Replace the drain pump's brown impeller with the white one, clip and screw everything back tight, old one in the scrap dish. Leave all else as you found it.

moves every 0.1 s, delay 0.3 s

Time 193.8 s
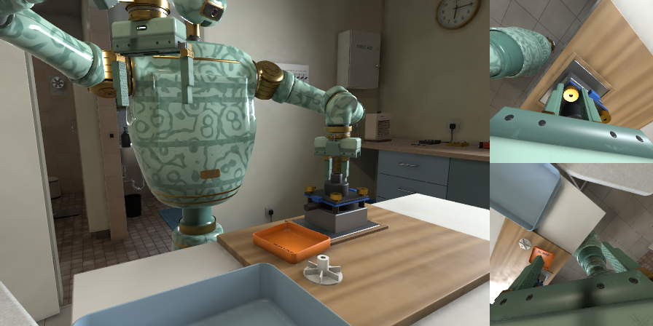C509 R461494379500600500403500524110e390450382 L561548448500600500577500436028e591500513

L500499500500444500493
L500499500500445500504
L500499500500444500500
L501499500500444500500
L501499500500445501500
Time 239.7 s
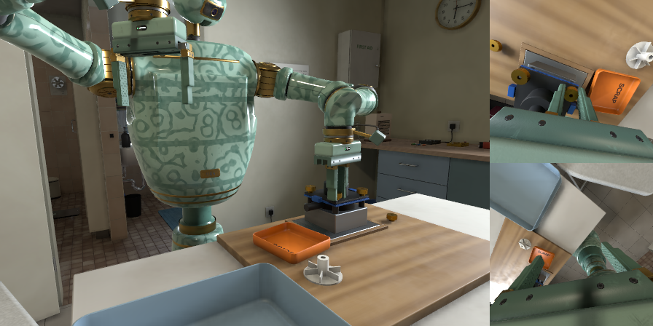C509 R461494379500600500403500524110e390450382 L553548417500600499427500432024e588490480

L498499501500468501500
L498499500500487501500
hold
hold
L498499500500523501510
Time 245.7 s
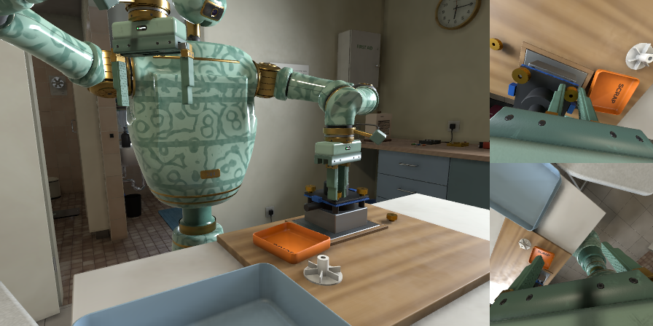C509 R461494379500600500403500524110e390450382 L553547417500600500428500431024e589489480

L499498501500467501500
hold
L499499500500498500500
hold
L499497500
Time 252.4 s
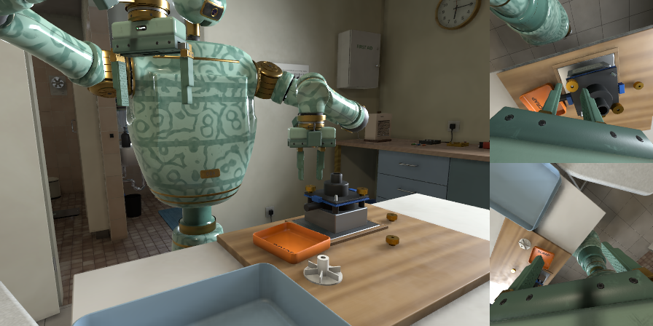C509 R460494379500600500403500524110e390450382 L542541437500600500600500499036e587504490

hold
L500504500500502500500e497508501
L501509500500505500500
L501513500500507500500
L500514500500506500500
L500513500500506499500
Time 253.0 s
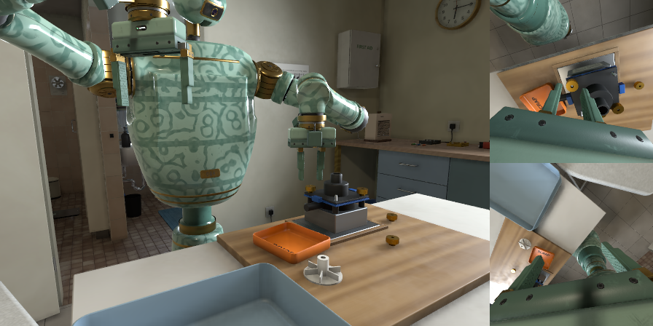C509 R460494379500600500403500524110e390450382 L542541437500600500600500499036e586505491

L500510500500506499500
L500505501
hold
hold
L500499500500500500464
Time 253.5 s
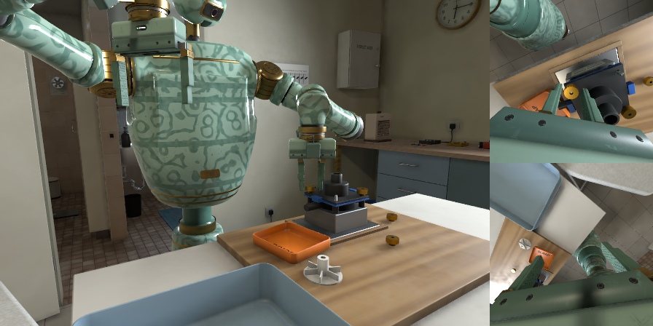C509 R460494379500600500403500524110e390450382 L542548437500600500599500487036e584511493

hold
hold
hold
L500500500500497500500
L500499500500477500500
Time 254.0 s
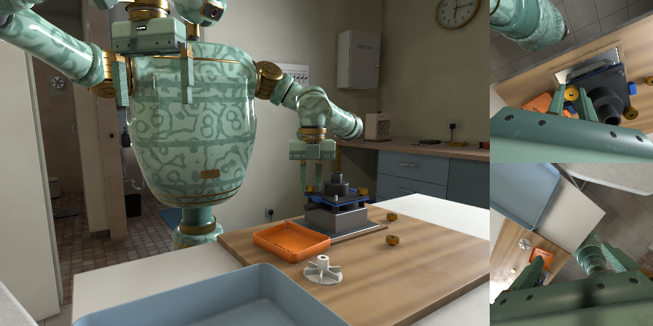C509 R460494379500600500403500524110e390450382 L542548437500600500599500486024e584511493

L500499500500456501500
L499499500500446501500e505491499
L499499500500444500500
L499499500500444500500
L499499500500443501500e504491499
L499499500500444501500
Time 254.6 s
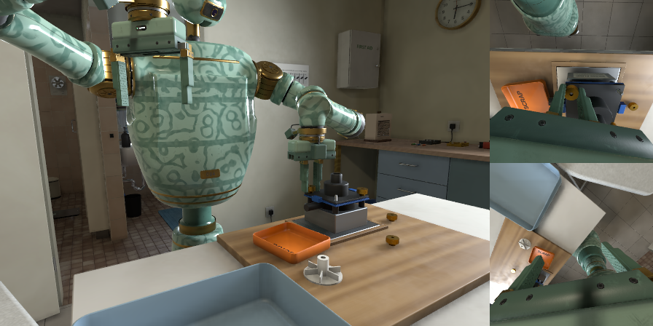C509 R460494379500600500403500524110e390450382 L542548437500600500593500538022e585508493

L499499500500443501500
L499499500500443501500
L499499500500444501500e503493499
L499499499500444501500
L499499499500444501500
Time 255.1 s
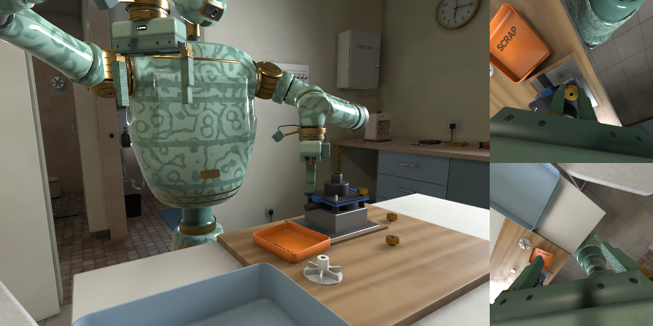C509 R461494379500600500403500524110e390450382 L542548437501600500525500597022e588503491

L499499499500443501500
L499499499500444501500e502495500
L499499499499443501500
L499499499499444501500
L499499499500444501500
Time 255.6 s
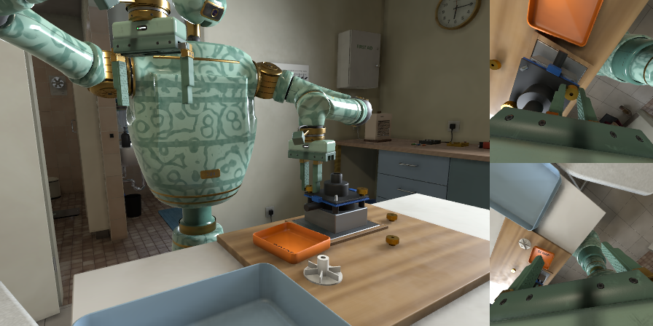C509 R461494380500600500403500524110e390450382 L542548437501600500423500564022e589498490

L499499499500443501500
L499499499499444501500
L499499499499443501500
L499499499499443501500e501497500
L499499499499448501500
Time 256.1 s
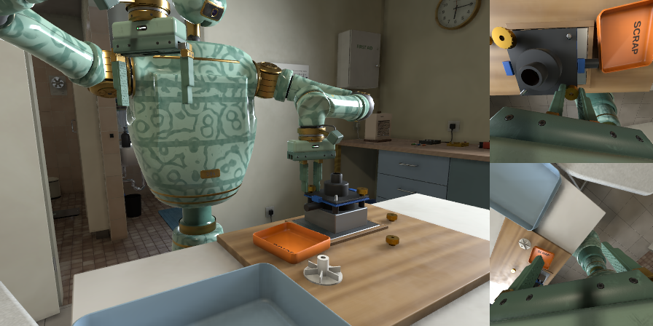C509 R461494380500600500403500524110e390450382 L542548437501600500406501466022e590494489

L499499499499467501500
L499499499499488501500
L499499499499498501500
hold
L499499499499504501510
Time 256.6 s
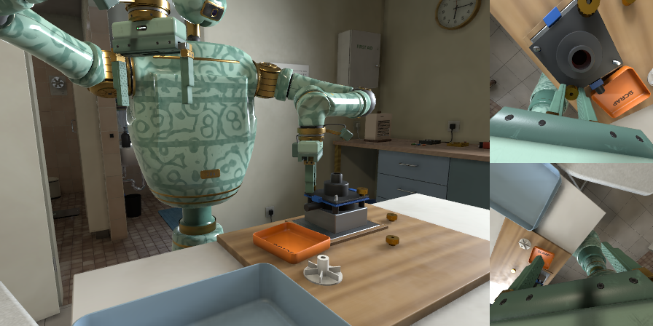C509 R461494379500600500403500524110e390450382 L542548437501600501469501405022e591492489

L499499499499523501508
L499499499499543500500
L500500500499553500500
L500500501500554500500
L500500501500554499500e498509502
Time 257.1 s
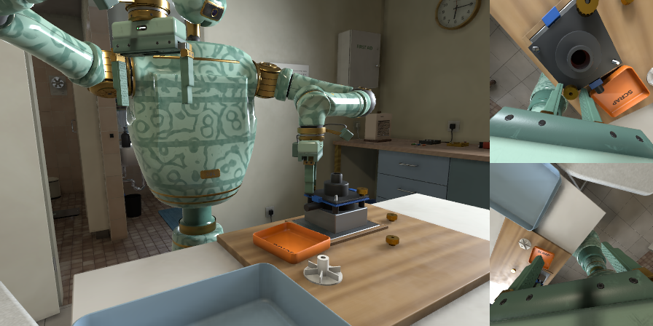C509 R461494379500600500403500524110e390450382 L542548437500600500465500406032e591492489

L500499500500554499500
L500500500500555500500
L500500501500555500500
L500500501500555499500
L500499500499555499500e497509502
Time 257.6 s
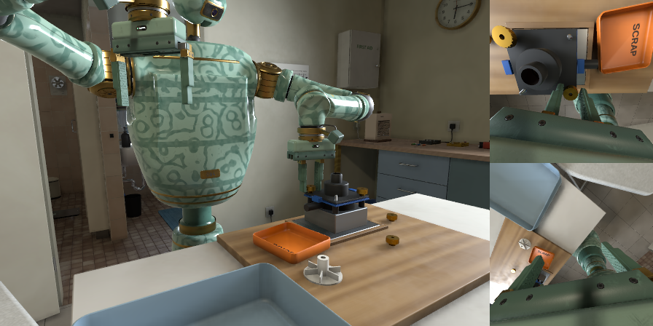C509 R460494379500600500403500524110e390450382 L542548437500600500403500474030e590496490

L499500500499555500500
L499500501500555500500
L500499501500555499500
L500500500499555499500e497509502
L500500500499554500500
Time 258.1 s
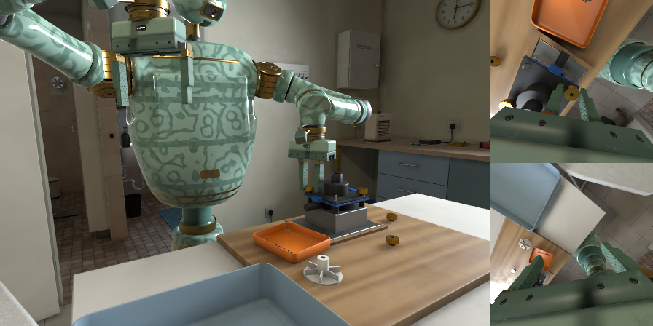C509 R460494379500600500403500524110e390450382 L542548437500600500433500575030e589499491

L500500501500554500500
L500499501500554499500e496510502
L500500501499555499500
L500500501499555499500
L500500500500554500500
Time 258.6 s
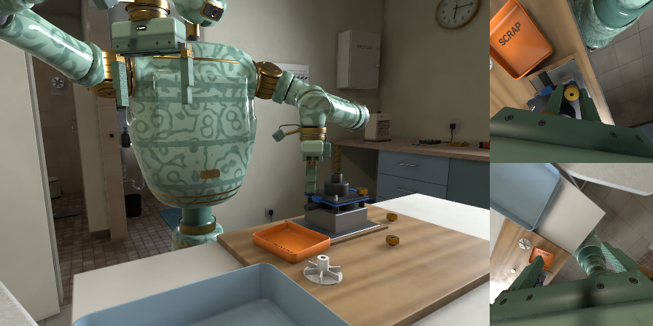C509 R460494379500600500403500524110e390450382 L542548437499600500527500596030e588503492

L500500500500554500500e494511501
L500500500499554500500
L500500501499555499500
L500499501499554499500e494511501
L500500501500554500500
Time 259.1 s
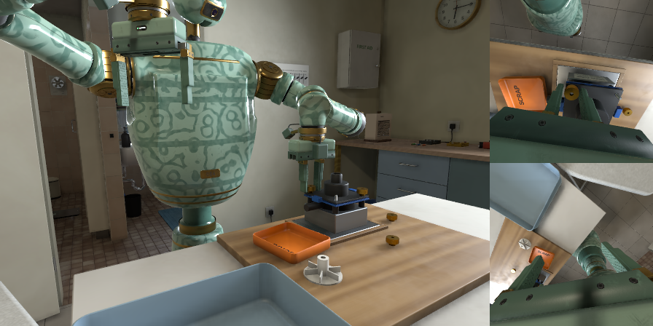C509 R460494379500600500403500524110e390450382 L542548437500600500592500539030e585508493

L500500501500554500500e492513502
L500500501499553500500
L500500501499546499487
L500500500500510499500
L499499500501470500500e504494498
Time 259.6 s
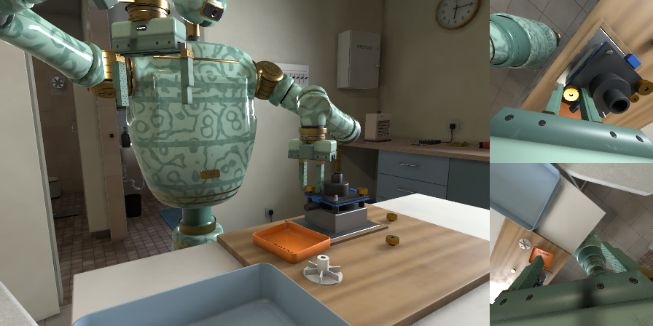C509 R461494379500600500403500524110e390450382 L542548437500600500576500435030e582515494

L499499500500449501500
L499499500500444501493
L499499499501444501504
L499499499501444501500e506488497
L500499499500444501500
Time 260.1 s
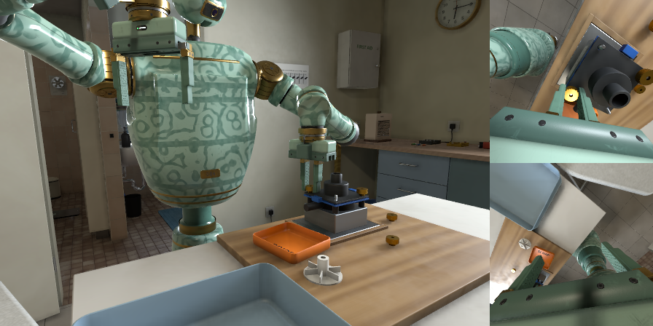C509 R461494380500600500403500524110e390450382 L542548437500600500571500430023e581515494

L500499499500445500500
L500499498500444500500e505490497
L500499498500444501500
L501498498500445501500
L501498499500445500500
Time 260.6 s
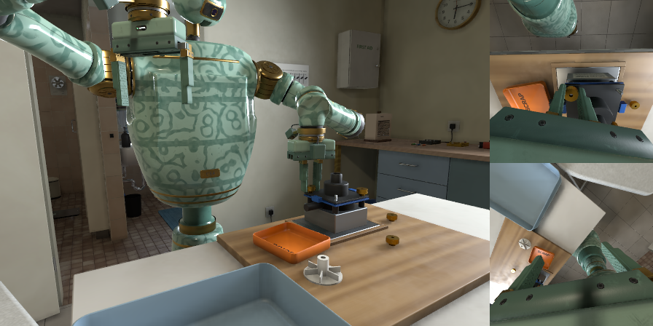C509 R460494380500600500403500524110e390450382 L542548438500600500594500534023e585508493

L501498499500444500500e504492497
L501498499500445500500
L501498499500444501500
L501498499500444501500
L501498500501444501500
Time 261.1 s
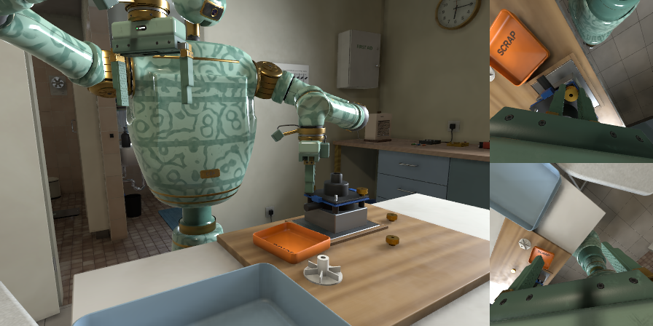C509 R460494379500600500403500524110e389450382 L542548437500600500530500596023e588503492

L501498500501444501500e502493499
L501498500501444500500
L501498501500445500500
L500498501500445501500
L500498501500444501500
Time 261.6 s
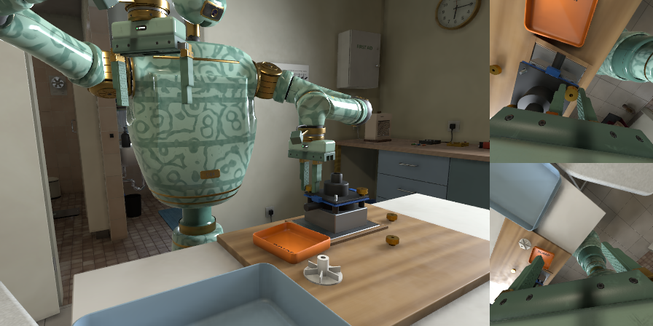C509 R460494379500600500403500524110e390450382 L542548437500600500426500568023e589499491

L500498501500444501500
L499498501500445501500e501495499
L499498501500444501500
L499498501500445502500
L498498501500444502500
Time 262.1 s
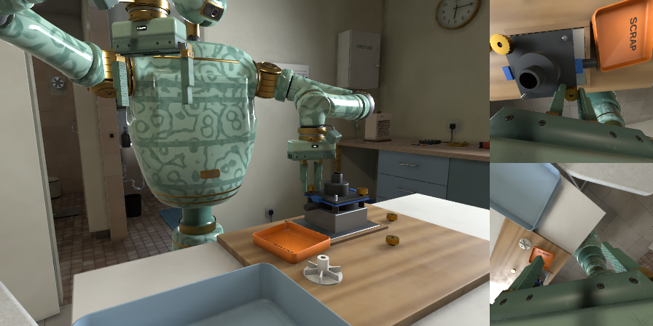C509 R461494379500600500403500524110e390450382 L542548437501600500404501473023e590494490

L498498500500448501500
L498498500500467501500
hold
L498498500500498501500
hold
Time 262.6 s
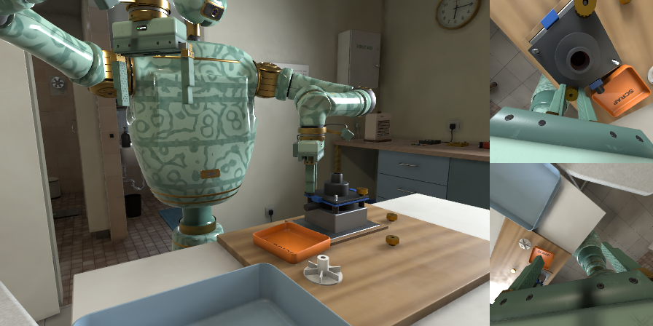C509 R461494379500600500403500524110e390450382 L543548437501600500471500404023e591491489

L499499500500500500500
hold
hold
hold
L500500500500500500500
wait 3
L499499500500504500510
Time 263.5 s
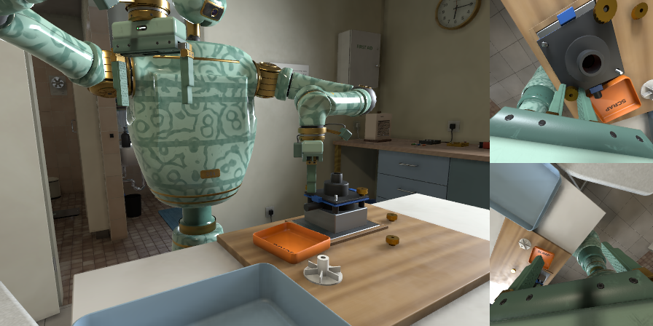C509 R460494379500600500403500524110e390450382 L543548437501600500483500401023e591490489

L498499500500524500508
L498499500500544500500
L499499500500554500500
L500499500500555500500
L500500501500555500500
L500500501499556500500e498509503
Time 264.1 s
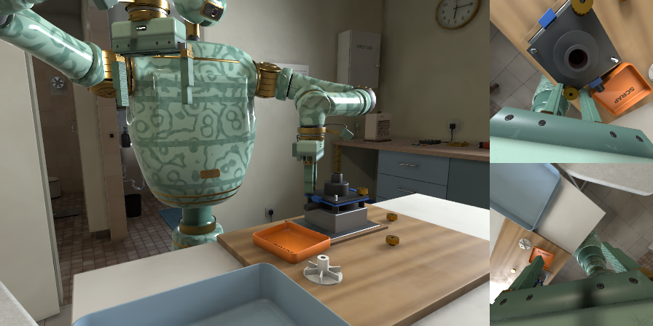C509 R460494379500600500403500524110e390450382 L542548437500600500452500412033e591491489

L500500501499555499500
L500499500500555499500
L500499500500556499500
L500500500500555500500
L500500501500555500500e497510503
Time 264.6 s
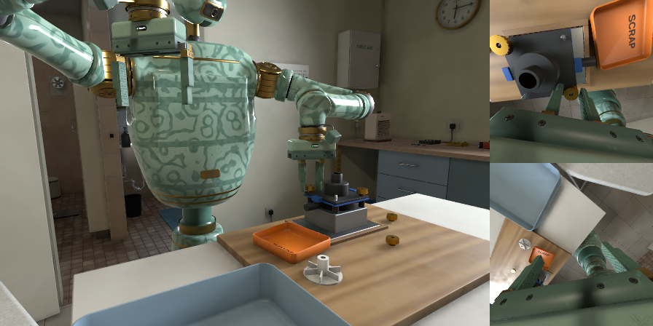C509 R460494379500600500403500524110e390450382 L542548437500600499400500495031e590495490

L500500501499556499500
L500500501499556499500
L500500500500555499500
L500500500500555499500
L499500501500556500500e496510502
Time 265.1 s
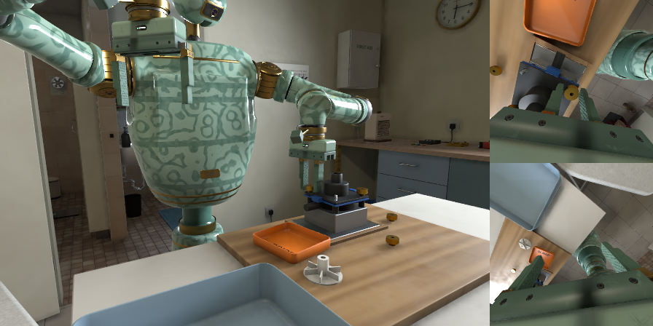C509 R461494379500600500403500524110e390450382 L542548437500600500444500583031e589499491

L500499501499555500500
L500500501499555500500
L500500500499555499500
L500500500500556499500e495511501
L500499500500556499500
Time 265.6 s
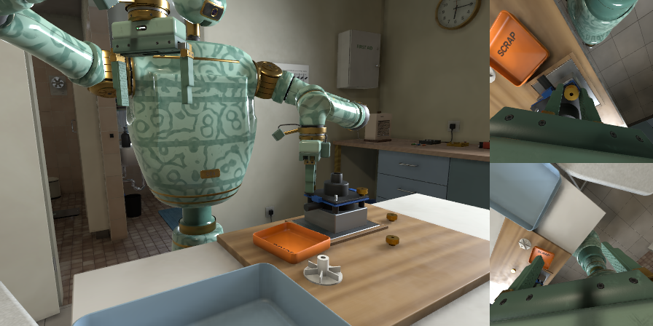C509 R460494379500600500403500524110e390450382 L542548437500600500541500591031e588503492

L500500501499556500500
L500500501499555500500e495511503
L500500501500554499500
L500500500500555499500
L500499500500556500500e493513502
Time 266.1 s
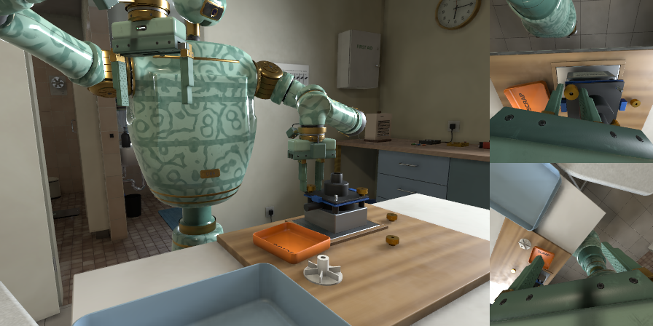C509 R460494379500600500403500524110e390450382 L542548437500600500599500512031e585508493

L500500501500555500500
L500500501499548500487
L500500500499511500500
L500500500500469500500
L500500500501448500500e506489498
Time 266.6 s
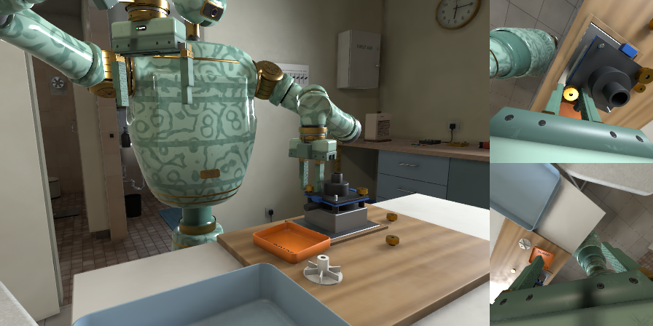C509 R460494379500600500403500524110e390450382 L542548437500600500564500423031e582514493

L500500500501445500493
L500499500500443500504
L500499500500444500500e506490498
L500499499500445501500
L500499499500445501500
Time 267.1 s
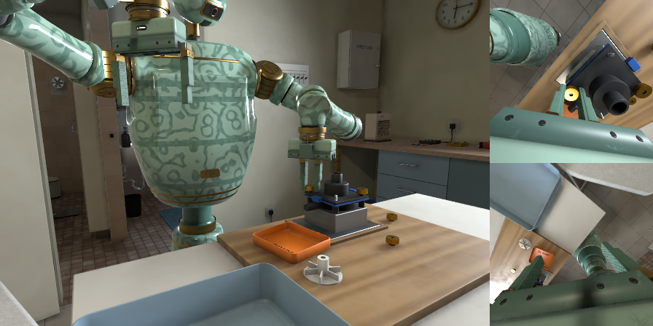C509 R460494380500600500403500524110e390450382 L542548437500600500590500456022e584511493

L500499499501445501500
L501499499501444501500
L501499499500445501500e503492499
L501499499500445500500
L501499499500444500500
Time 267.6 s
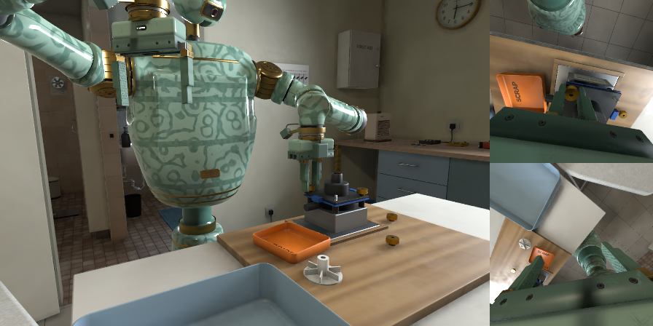C509 R460494380500600500403500524110e390450382 L542548437500600500584500554023e587505492

L501499499500443500500
L501499500500444500500e503493499
L501499500500445501500
L501499500500444501500
L501499500500445501500
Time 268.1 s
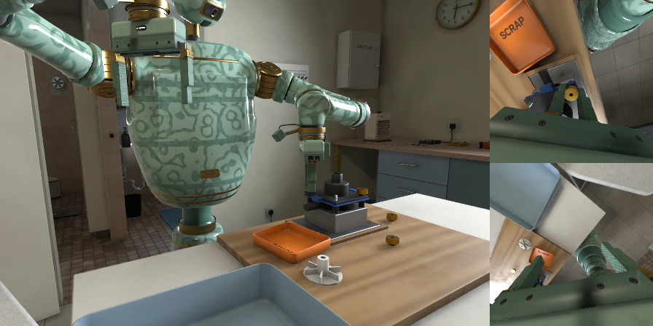C509 R460494379500600500403500524110e390450382 L542548437500600500498500600022e589500491

L501499500500444501500
L501499500501444501500
L500499500501445501500e501495498
L500499500500445501500
L500499501500444501500
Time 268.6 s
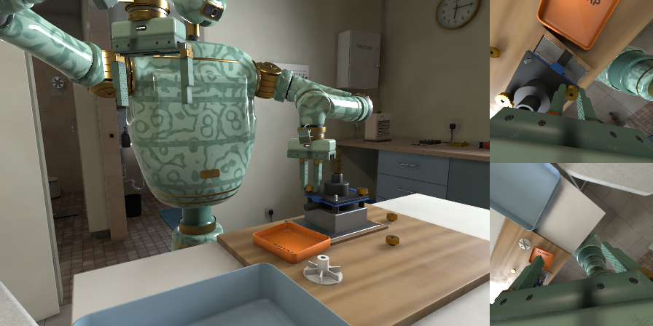C509 R460494379500600500403500524110e390450382 L542548437500600499414500550023e590496490

L500499501500444501500
L500499500500445501500
L499499500500445501500
L499499500500444501500
L499499500500447501500
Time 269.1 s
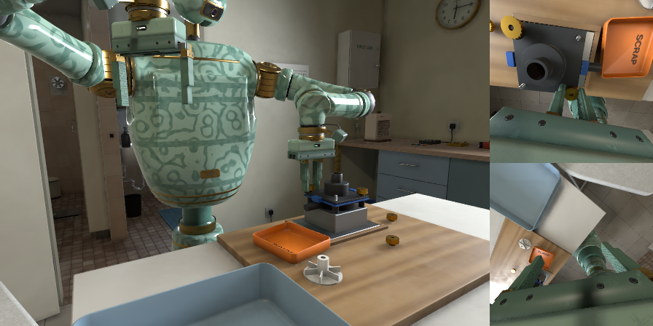C509 R460494379500600500403500524110e390450382 L542548437501600500412500452022e591492489

L499499500500467501500e501500502
L499499500500488501500
hold
hold
L499499500499523501510
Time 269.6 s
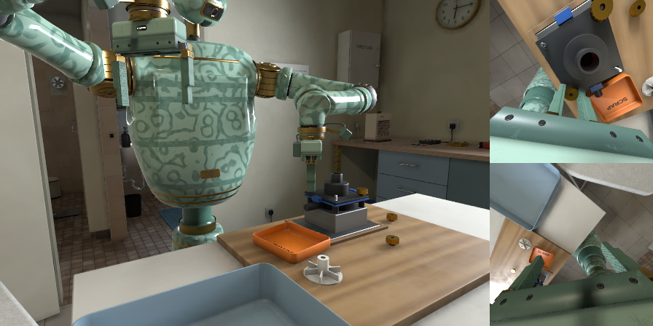C509 R461494379500600500403500524110e390450382 L542548437501600500482500402022e591489488

L499499500499545501508
L499500500500555500500
L500500500500556499500
L500500501500556499500
L500499501500555500500
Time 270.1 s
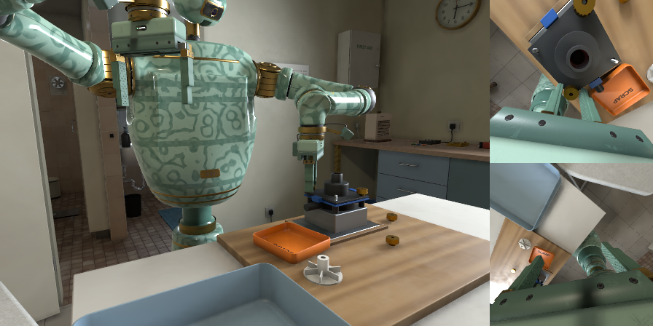C509 R460494379500600500403500524110e390450382 L542548437500600500454500411030e591491489

L500499501500555500500e498509502
L500500500500556499500
L499500500499556499500
L500500500499556500500
L500500501500556499500
